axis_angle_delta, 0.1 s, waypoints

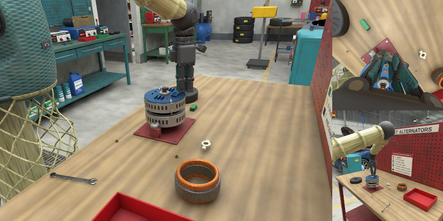R 787 -173 151, 0 -1 -100, 28 -96 1, 17. Camera 802 -954 424, -10 90 -42, 100 9 -4

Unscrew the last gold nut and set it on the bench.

position: 0.0 -0.6 0.1; rotation: 0.00 0.00 -1.00 26.0
